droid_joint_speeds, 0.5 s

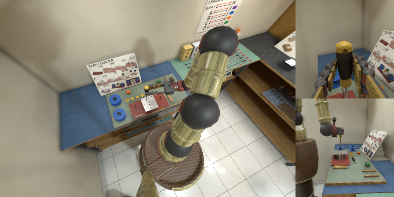R joints 47 18 36 113 65 89 12, 417 -47 1067, 38 92 -11, 92 -38 -1, 32. Torso joints 254. Camera 34 156 1728, 43 -23 -87, -47 -88 0

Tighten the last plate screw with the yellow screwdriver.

[-0.05, 0.17, -0.09, -0.25, -0.57, 0.23, 0.04, 1.00, 0.000]
